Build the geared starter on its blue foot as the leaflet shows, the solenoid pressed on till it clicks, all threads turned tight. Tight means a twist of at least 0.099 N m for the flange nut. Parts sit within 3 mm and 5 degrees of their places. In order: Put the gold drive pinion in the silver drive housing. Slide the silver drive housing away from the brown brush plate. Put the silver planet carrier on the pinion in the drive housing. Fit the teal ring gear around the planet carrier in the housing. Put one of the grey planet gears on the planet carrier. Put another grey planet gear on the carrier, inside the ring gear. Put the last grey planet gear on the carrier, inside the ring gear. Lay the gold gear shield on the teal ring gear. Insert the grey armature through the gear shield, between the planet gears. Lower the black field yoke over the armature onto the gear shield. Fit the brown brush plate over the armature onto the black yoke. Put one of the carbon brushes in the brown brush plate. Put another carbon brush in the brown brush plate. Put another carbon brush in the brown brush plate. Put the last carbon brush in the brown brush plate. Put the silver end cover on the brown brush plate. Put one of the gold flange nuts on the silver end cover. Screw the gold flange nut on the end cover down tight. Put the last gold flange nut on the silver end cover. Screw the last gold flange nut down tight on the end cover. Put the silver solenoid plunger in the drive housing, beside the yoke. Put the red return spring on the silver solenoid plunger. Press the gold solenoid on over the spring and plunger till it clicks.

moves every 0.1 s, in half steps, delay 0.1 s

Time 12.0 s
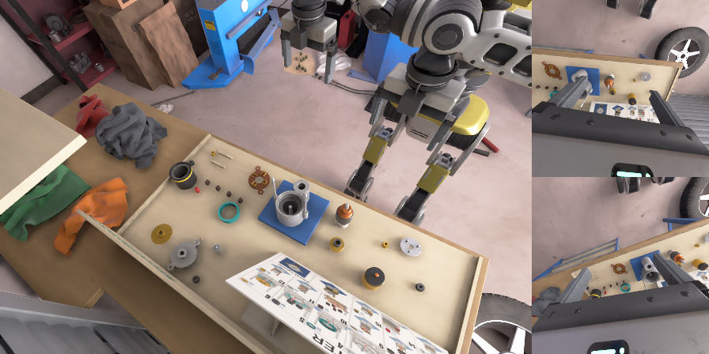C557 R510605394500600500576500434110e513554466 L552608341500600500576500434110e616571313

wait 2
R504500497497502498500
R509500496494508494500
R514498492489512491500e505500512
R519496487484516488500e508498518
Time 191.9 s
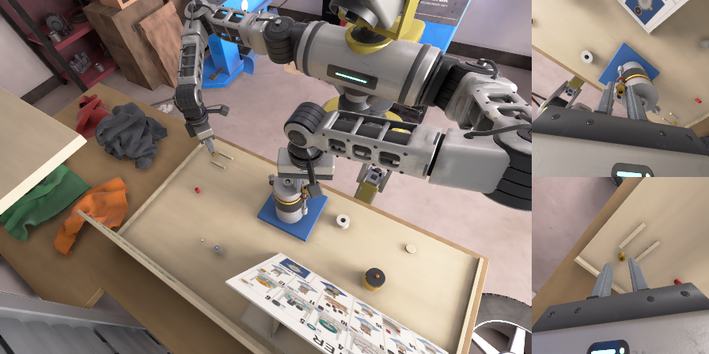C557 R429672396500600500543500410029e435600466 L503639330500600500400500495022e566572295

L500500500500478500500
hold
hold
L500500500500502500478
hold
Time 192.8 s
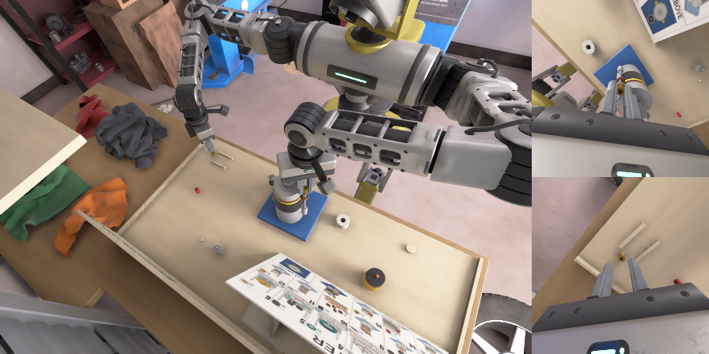C557 R429672396500600500543500410029e435600466 L503639330500600500401500486012e566571296

L502500501500586500500
L502500501500604500500e498516495
L502500501500608500500
L502500501500608500500
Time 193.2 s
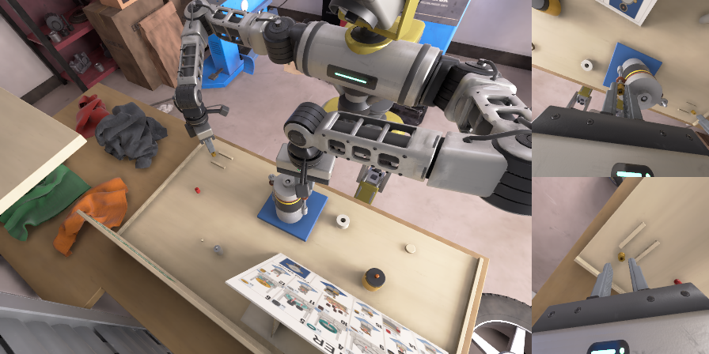C557 R429672396500600500543500410029e435600466 L503639330500600500417500555012e566575294

L502500501500608500500
L502500501500608500500
L502500501500608500500
L503500499500608500500
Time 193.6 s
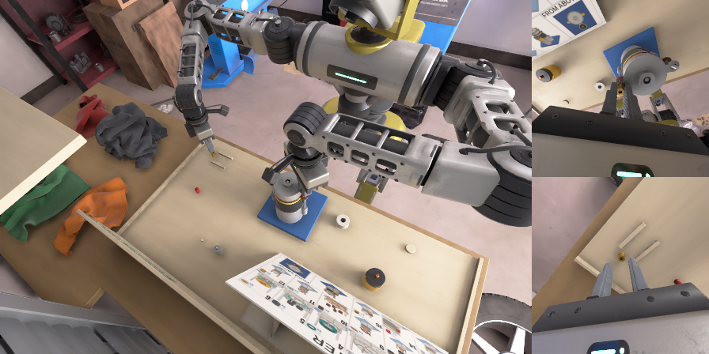C557 R429672396500600500543500410029e435600466 L503639330500600500482500598012e565580293

L503500499500608500500e499512497
L503500499500608500500
L503500499500608500500
L503500499500608500500
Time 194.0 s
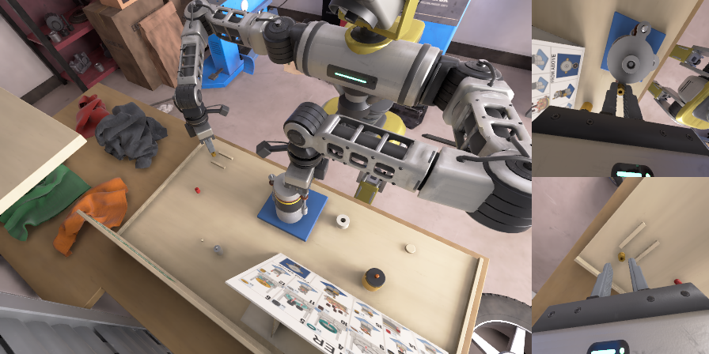C557 R429672396500600500543500410029e435600466 L503639330500600500558500581012e565583292

L503500499500608500500
L501500498500608500500
L501500498500608500500
L501500498500608500500e501508498
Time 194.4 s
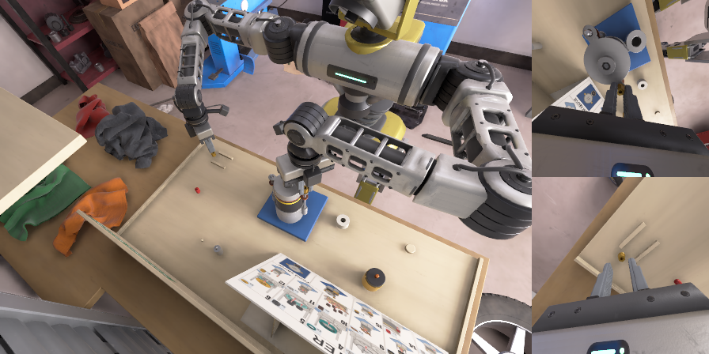C557 R429672397500600500543500410029e435600466 L503639330500600500599500513012e564587291

L501500498500606500500
L501500498500606500500
L501500498500606500500
L501500498500606500500
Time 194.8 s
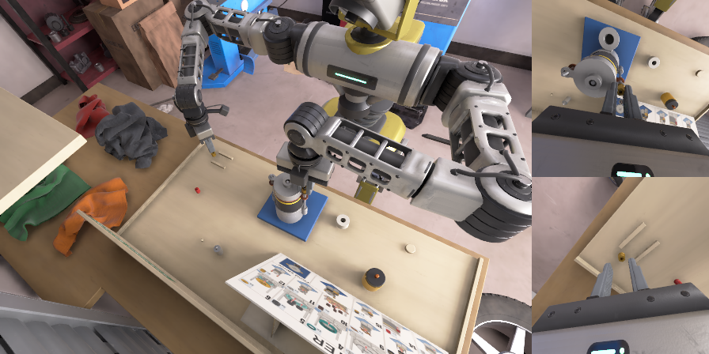C557 R429672397500600500543500410029e435600466 L503639330500600500584500446012e564589291

L501500498500608500500
L501500498500608500500
L500500500500606500500e497504501
L500500500500606500500
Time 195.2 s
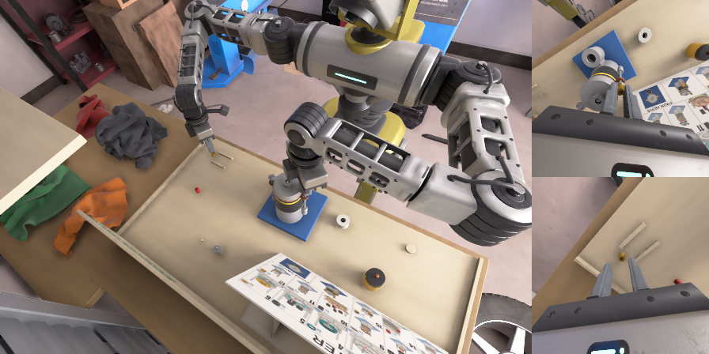C557 R429672396500600500543500410029e435600466 L503639330500600500510500400012e564592291

L500500500500600500500
L500500500500562500500
L500500500500522500500
hold
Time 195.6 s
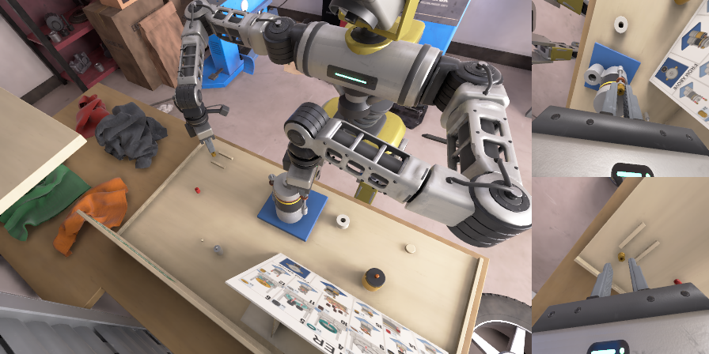C557 R429672396500600500543500410029e435600466 L503639330500600500463500407012e563593291

hold
L500500500500500500510
hold
hold
hold
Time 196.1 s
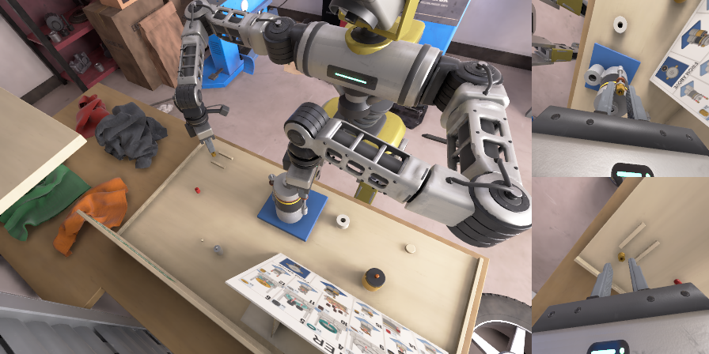C557 R429672396500600500543500410029e435600466 L503639330500600500462500407022e563593291

L500500500500492500500
L500500500500458500500
L500500500500420500500
L500500500500402500500
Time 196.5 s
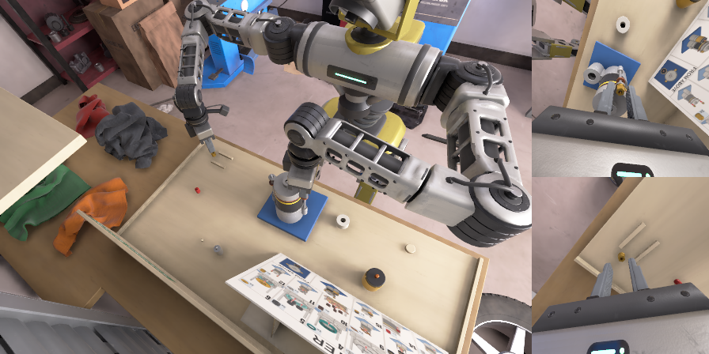C557 R429672396500600500543500410029e435600466 L503639330500600500475500403022e563593291

L500500500500400500500
L500500500500400500500e504482500
L500500500500398500500
L500500500500398500500
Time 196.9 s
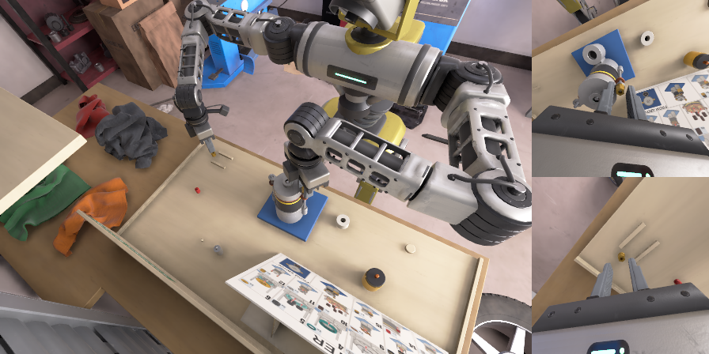C557 R429671396500600500543500410029e435600466 L503639330500600500556500417022e564590291

L500500500500400500500
L500500500500400500500
L500500500500400500500
L500500500500398500500
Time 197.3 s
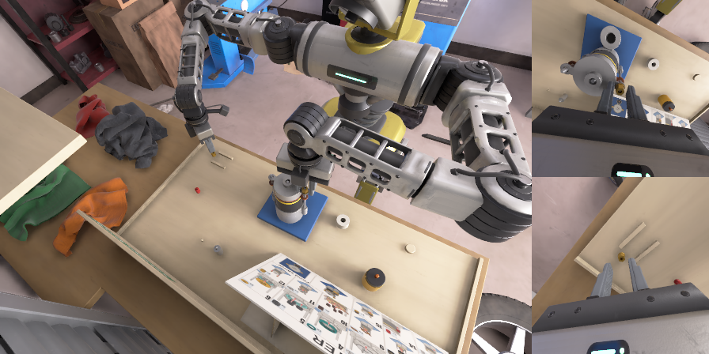C557 R429672396500600500543500410029e435600466 L503639330500600500595500469022e564588291

L500500500499398502500
L500500500499400502500e503480504
L500500500500400500500
L500500500500400500500
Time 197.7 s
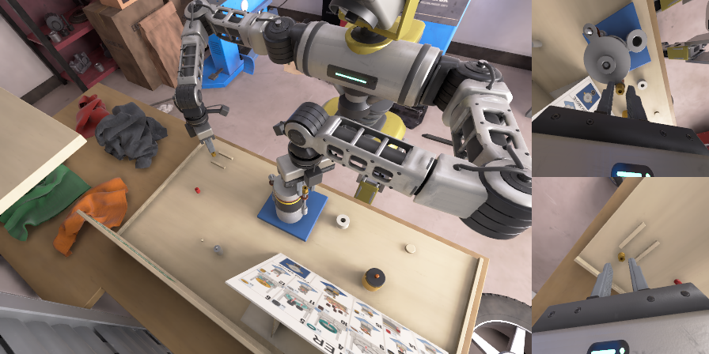C557 R429672396500600500543500410029e435600466 L503639330500600500586500552022e565584292

L500500500500400500500
L500500500500398500500
L500498500500398500500
L500500500500400500500
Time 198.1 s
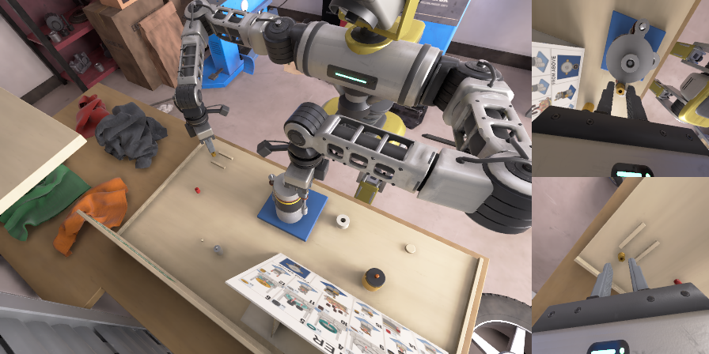C557 R429672396500600500543500410029e435600466 L503639330500600500526500597022e565582292

L500500500500400500500
L500500500500400500500e504478505
L500500500500406500500
L500500500499440502500
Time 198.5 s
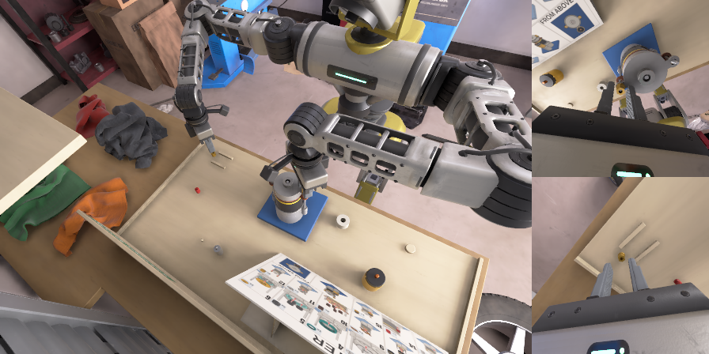C557 R429672396500600500543500410029e435600466 L503639330500600500453500588022e565578293

hold
L500500500500498500500
hold
L500500500500500500478
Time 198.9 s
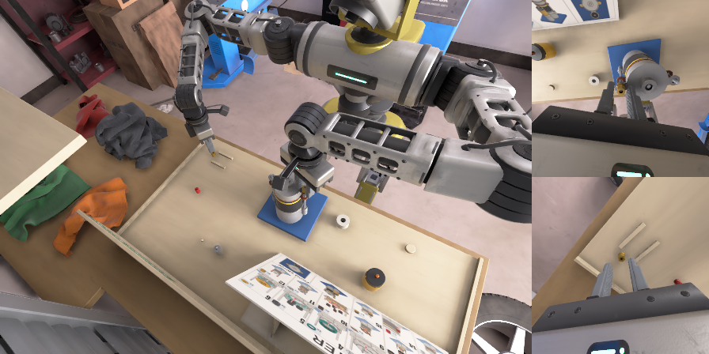C557 R429672396500600500543500410029e435600466 L503639330500600500438500579022e565577293

hold
hold
hold
hold
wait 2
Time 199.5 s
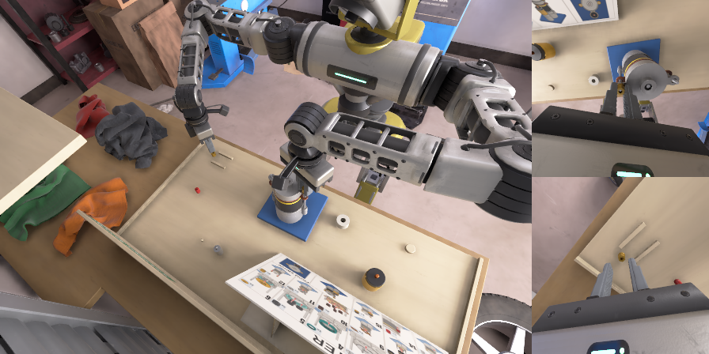C557 R429672397500600500543500410029e435600466 L503639330500600500438500579012e565577293

hold
L500500500500524500500
L501500498500566500500
L501500498500596500500
L501500498498606499500
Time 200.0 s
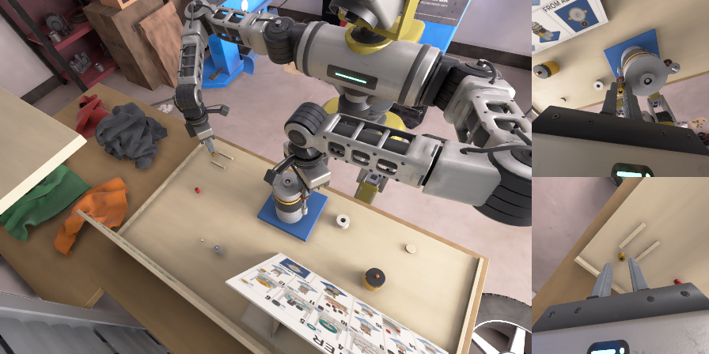C557 R429672397500600500543500410029e435600466 L503639330500600500476500597012e565580293

L500500500498606499500
L500500500500606500500
L500500500500606500500e496510500
L500500500500606500500
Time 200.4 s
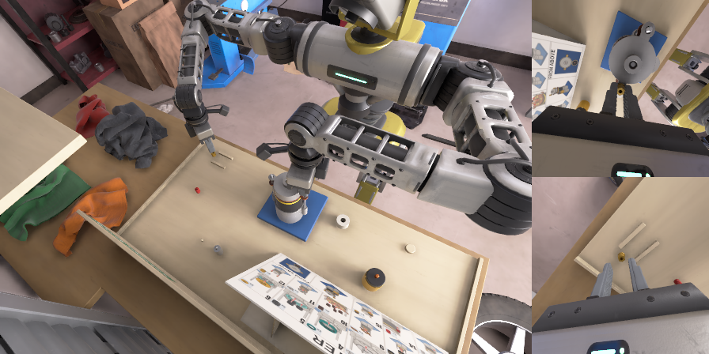C557 R429672396500600500543500410029e435600466 L503639330500600500553500585012e565584292

L500500500500606500500
L500500500500606500500
L500500500500606500500
L500500500500606500500
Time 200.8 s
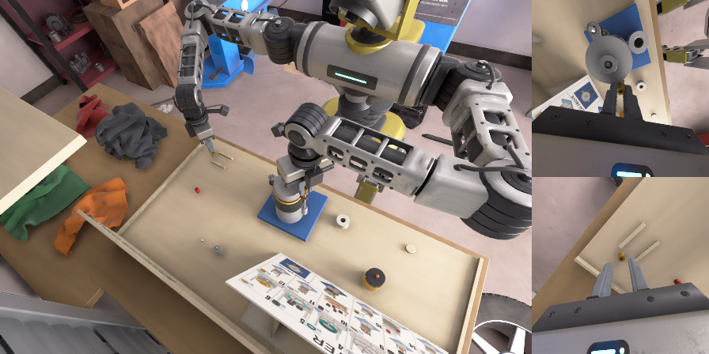C557 R429672396500600500543500410029e435600466 L503639330500600500598500521012e564587291

L500500500500606500500
L502500501500606500500e497504501
L502500501500608500500
L502500501500608500500
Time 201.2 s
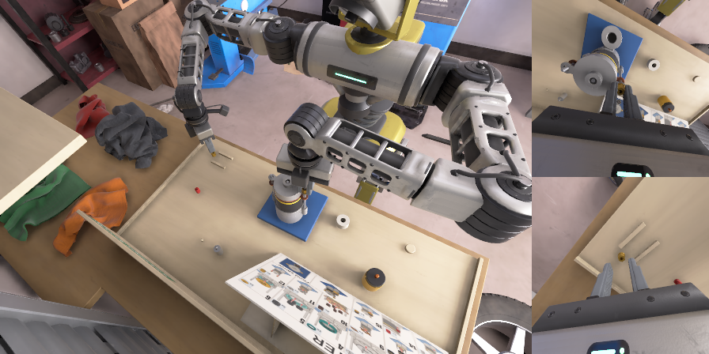C557 R429672396500600500543500410029e435600466 L503639330500600500588500453012e564589291

L502500501500582500500
L502500501500540500500
hold
hold
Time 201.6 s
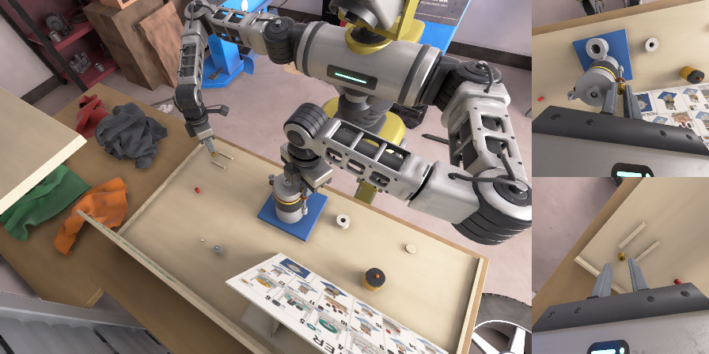C557 R429672396500600500543500410029e435600466 L503639330500600500556500417012e564591291

R501522498500504500491 L502500501500500500510
R502542497500508500500
R501544498500506500500
R500534500 L500498500
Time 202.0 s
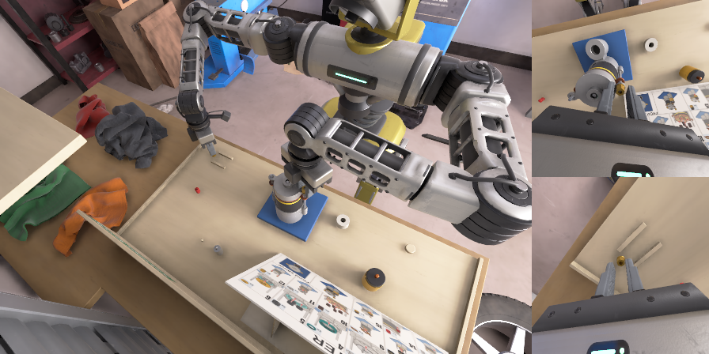C557 R429678396500600500539500408020e433601464 L503639330500600500556500417022e564591291

R500518500 L500486500
R500506500500500500480 L502474497
L512468486
L527468472
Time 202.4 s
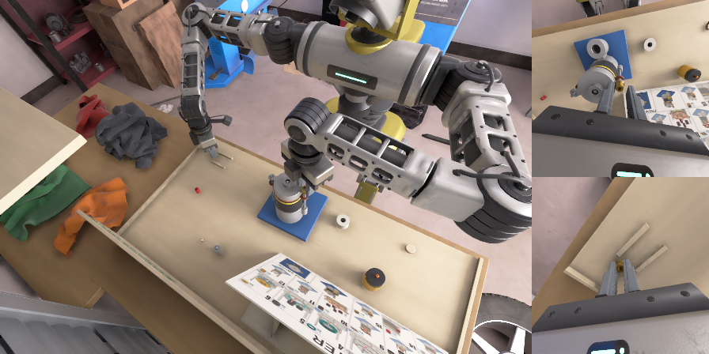C557 R429681396500600500539500408012e433601464 L504634328500600500556500417022e565589291

L546482450
L561500431
L567522425500502500500
R500496500 L565538424498502499503
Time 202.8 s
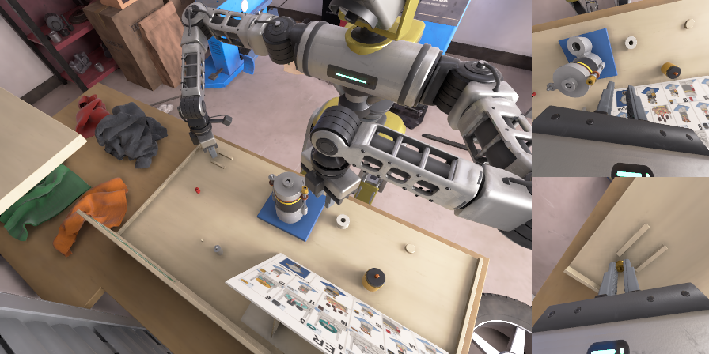C557 R429681396500600500539500408012e433601464 L515633317500600501556501417022e577589288

R500478500 L559552428498502499500
R504454497500498500500 L554562432500502500500e576528504
R518438480500486500500 L551566434500502500500
R535432462500474500500 L550566436
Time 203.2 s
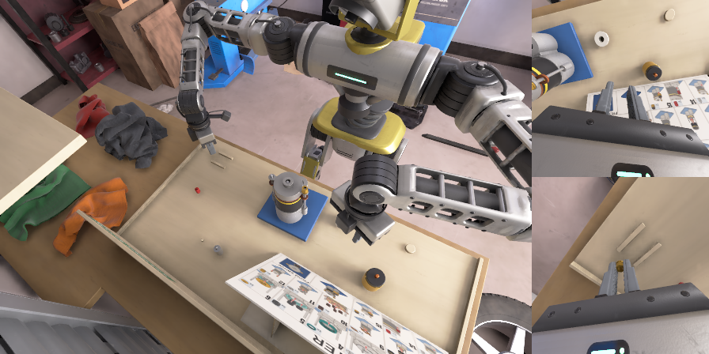C557 R431672394500600500543500410012e434601465 L529647300500600500554500416025e600598287

R548436447501468498500 L548562440500502500500
R556442442501466498500 L546552446
R559448439500464500500e464500429 L538534457
R560450438500464500500e464492418 L527518469
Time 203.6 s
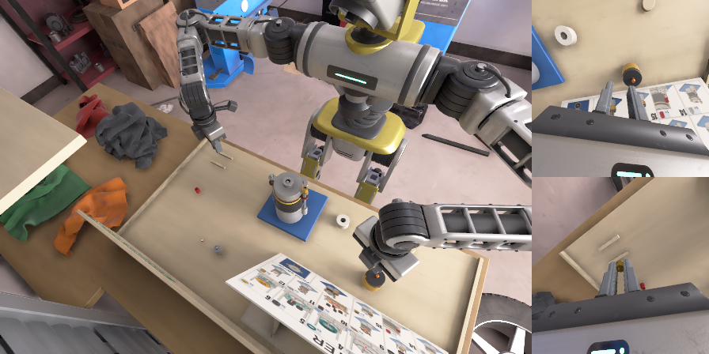C557 R442659382500600500565500424012e427602453 L539658288500600501553501415025e611602290

R561452436500466500500 L513508485
R563454437500466500500
R563454437499466497500
R563454437499466497500
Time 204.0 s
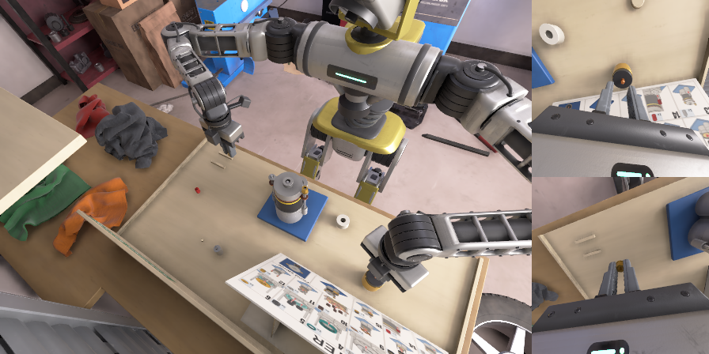C557 R454650370499600500581501441012e422600437 L540659286500600500553501415025e613603291

R565456438500466500500
R566456436500466500500e506474396
R566456436500466500500e517468397
R565458438500466500500
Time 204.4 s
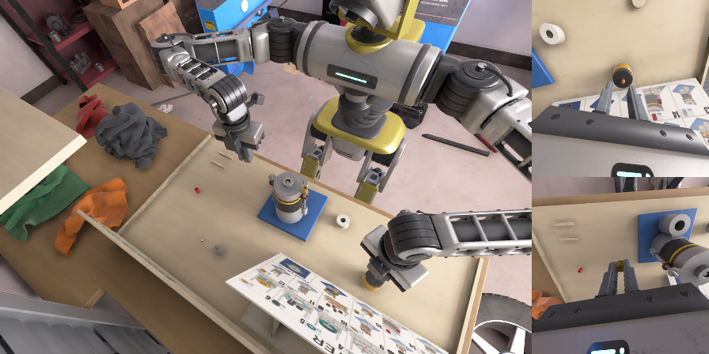C557 R470638354500600500594500467012e423594407 L540659286500600500553500415025e612603291

R560462442498468499500
R553468447498472499500
R540478461500478500500
R526486473500486500500
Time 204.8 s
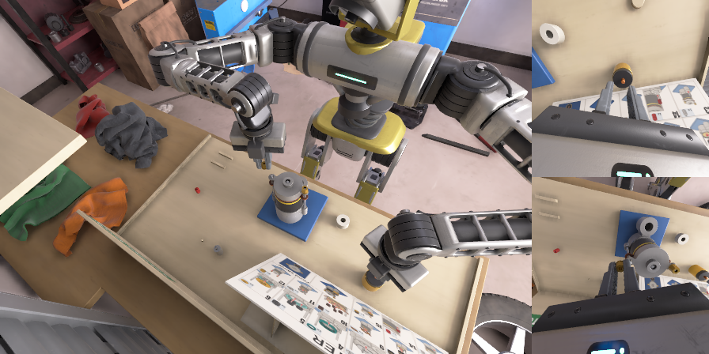C557 R482631343500600501599500488012e430590391 L540659286500600500553500416025e612603291

R513492489498494499500
R504498497
hold
hold
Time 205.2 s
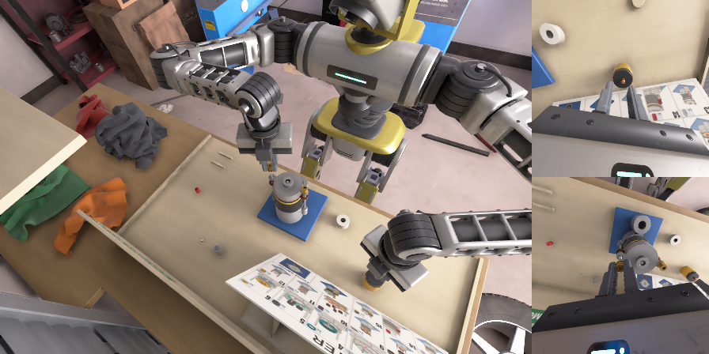C557 R483631341500600500600500490012e431589389 L540659286500600500553500415025e612603291

hold
hold
hold
R497500501
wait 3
R503516499
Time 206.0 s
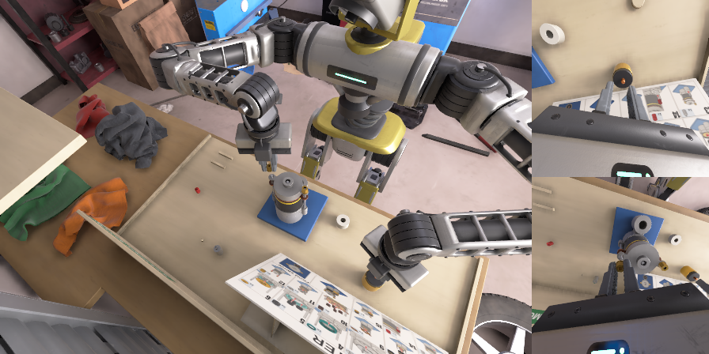C557 R483631342500600500600500490012e430589389 L540659286500600500553500416025e613603291

R503532499
R503532499
R500522500
R500512500
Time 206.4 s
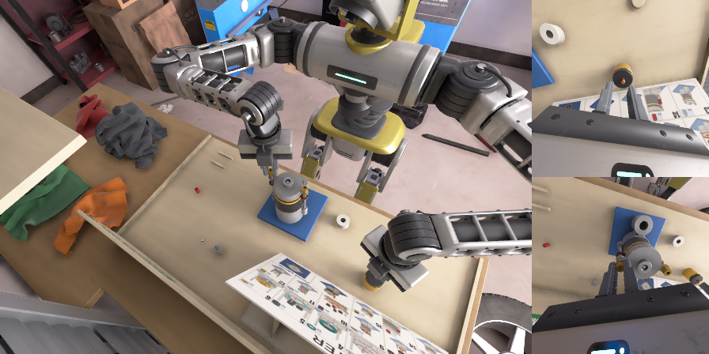C557 R484636341500600500600500490012e430592389 L540659286500600500553500416025e613603291

R500504500
hold
hold
R500504500
R500510500500506500500
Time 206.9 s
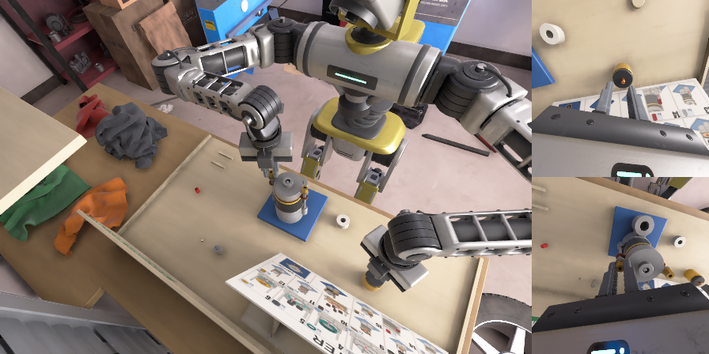C557 R484637341500600500600500490012e430593389 L540659286500600500553500416025e613603291

R500508500500540500500
R500506500500578500500e498492503
R500506500500596500500
R500506500500600500500
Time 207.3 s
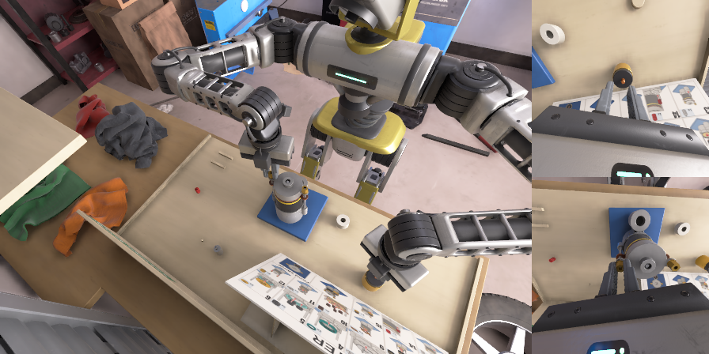C557 R483638341500600500592500462012e430592389 L540659286500600500553500415025e612603291

R500506500500600500500
R500506500500600500500e501488503 L500500500
R500506500500600500500
R500506500500600500500
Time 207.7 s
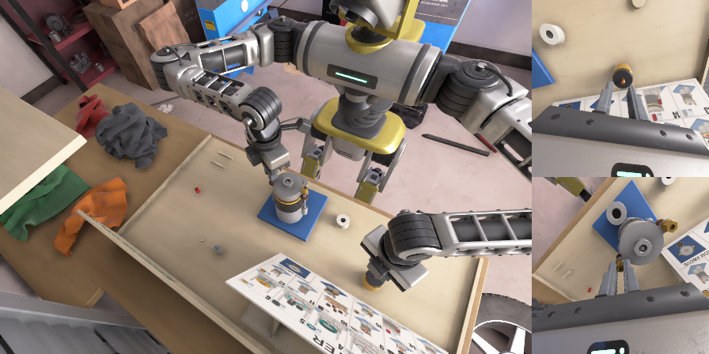C557 R483638341500600500533500406012e430589390 L540659286500600500553500415025e613603291

R500506500500600500500
R500506500500594500500
R500506500500560500500
R500506500500522500500
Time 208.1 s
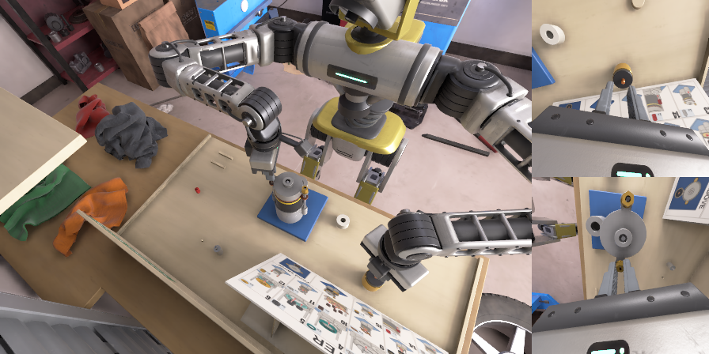C557 R483638341500600500471500404012e430588390 L540659286500600500553500415025e613603291

hold
hold
R500506500500500500510
hold
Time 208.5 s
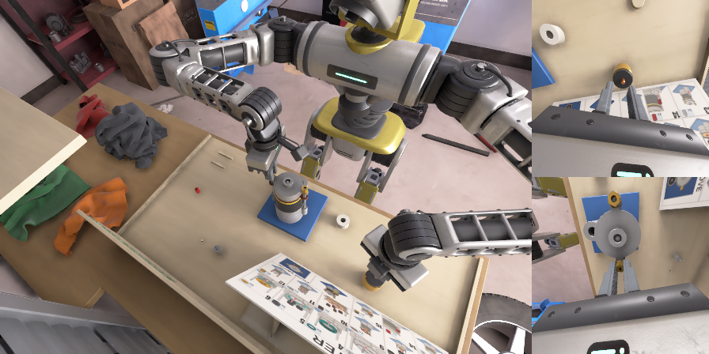C557 R483638341500600500462500407013e430588390 L540659286500600500553500416025e613603291

hold
hold
R500498500500476500500e499496502
R500498500500434500500
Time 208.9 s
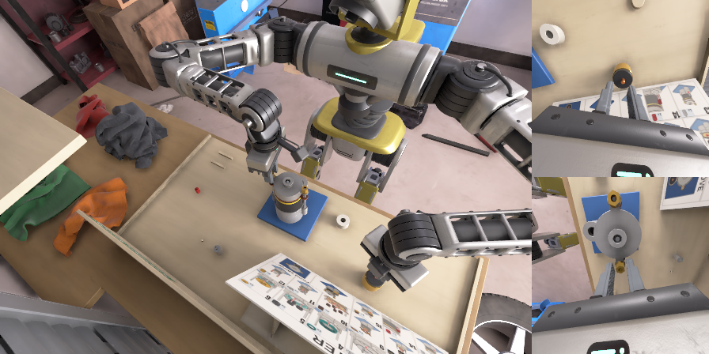C557 R483639341500600500464500407022e430588390 L540659286500600500553500416025e613603291

R500498500500404500500
R500500500500394500500
R501500498500394500500
R503500499500394500500e502504497
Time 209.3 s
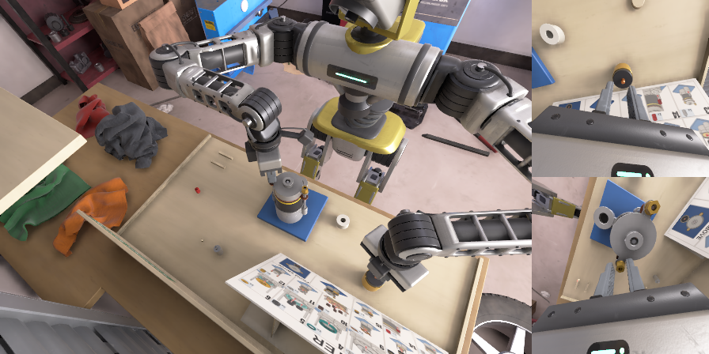C557 R483638341500600500533500406022e430591389 L540659286500600500553500416025e613603291

R500500500500394500500
R499500502500392500500
R499500502500392500500
R500500500500394500500
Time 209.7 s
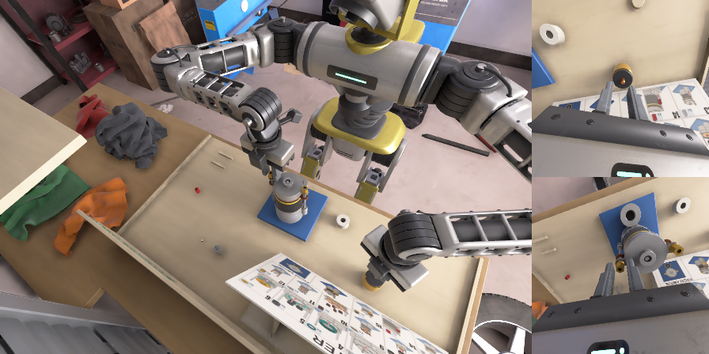C557 R484638342500600500591500459022e430593389 L540659286500600500553500415025e613603291

R500500500500394500500
R501500498500394500500e502504497
R500500500500394500500
R500498500500392500500
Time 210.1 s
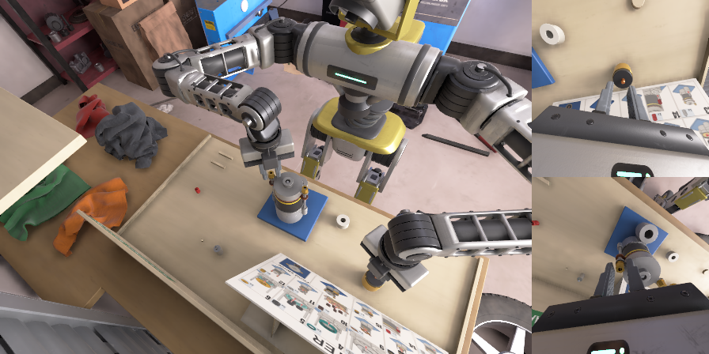C557 R484638341500600500593500537022e430594389 L540659286500600500553500415025e613603291

R500500500500392500500
R500500500499394502500
R500500500499394502500e501500498
R500500500500394500500
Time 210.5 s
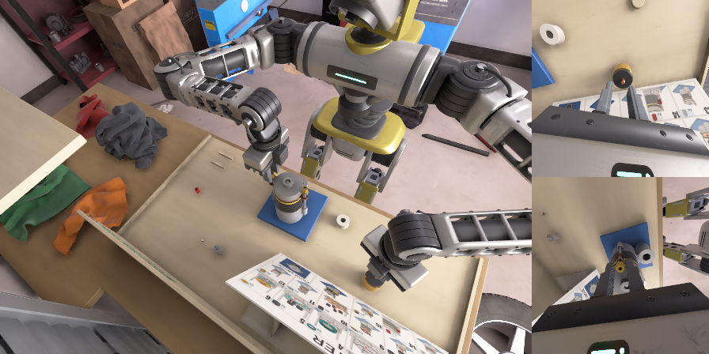C557 R484638341500600500538500593022e430596388 L540659286500600500553500416025e613603291

R500500500500394500500
R500500500500392500500
R500498500500392500500
R500498500500394500500e498490503
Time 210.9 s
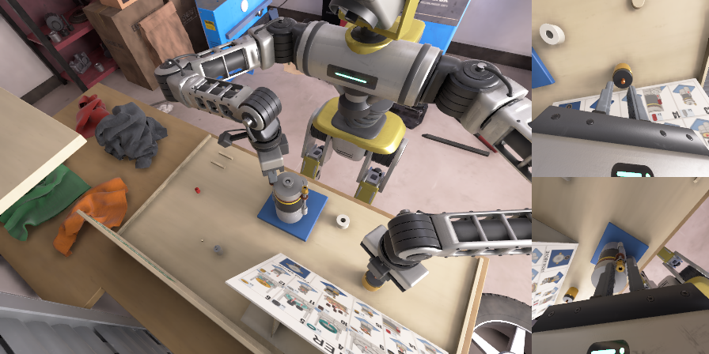C557 R484638341500600500469500595022e430598388 L540659286500600500553500416025e613603291

R500500500500394500500e501478503
R500500500500394500500
R500500500500394500500
R500500500500392500500
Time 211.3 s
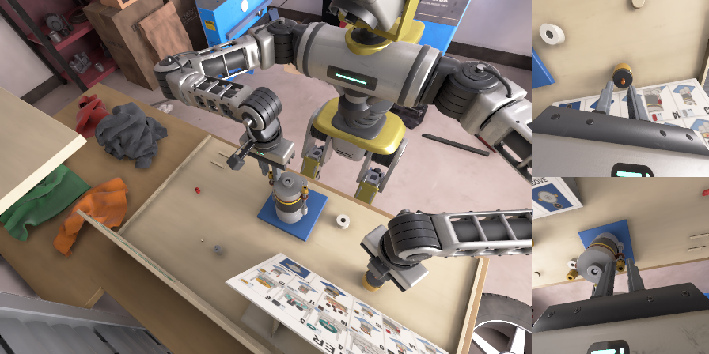C557 R484638341500600500410500543022e430596388 L540659286500600500553500416025e613603291

R500498500500416500500e501500498
R500500500500460500500
hold
hold
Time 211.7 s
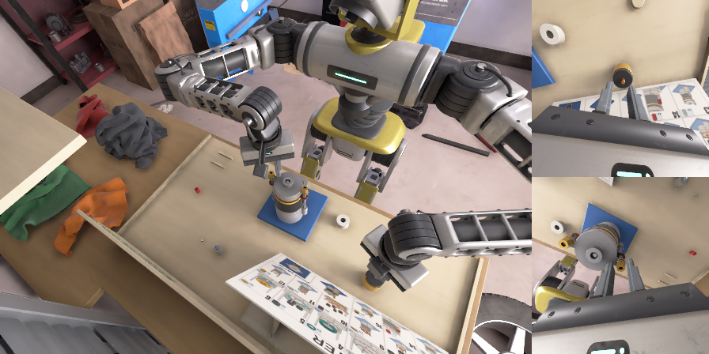C557 R484638341500600500401500487022e430597388 L540659286500600500553500415025e613603291

R500500500500500500478
hold
hold
hold
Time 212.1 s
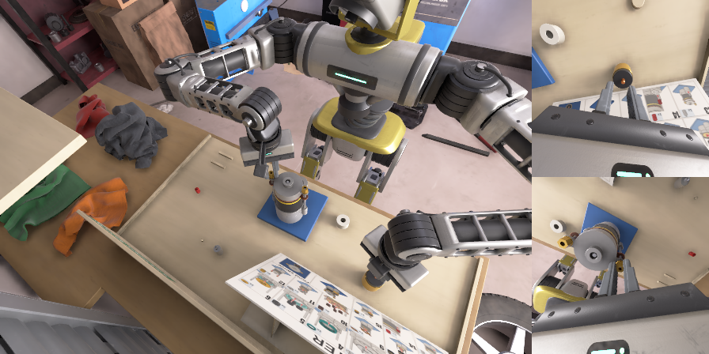C557 R483638341500600500401500486012e430597388 L540659286500600500553500416025e613603291

R500500500500508500500
R500500500500546500500
R500500500500586500500
R500500500500604500500
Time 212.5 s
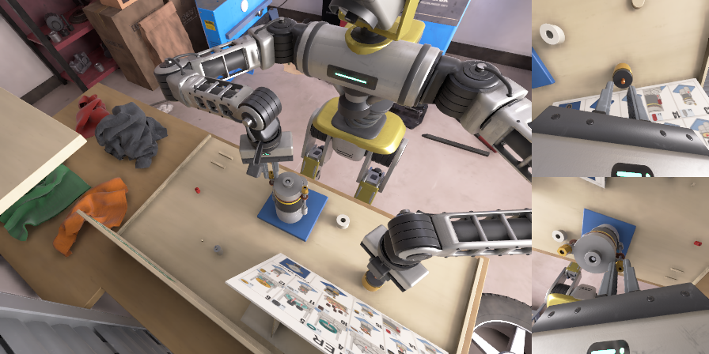C557 R483638341500600500401500510012e430597388 L540659286500600500553500416025e613603291

R500500500500606500500
R500500500500606500500e502486501
R500500500500608500500
R500500500500608500500
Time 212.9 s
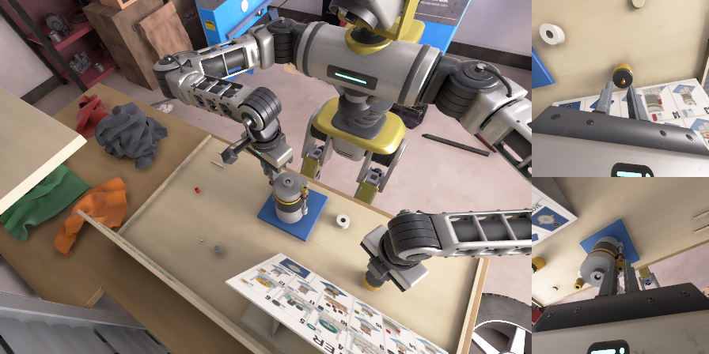C557 R483638341500600500446500584012e430594389 L540659286500600500553500415025e613603291

R500500500500608500500
R500500500500606500500
R500500500500606500500e502486501
R500500500500608500500
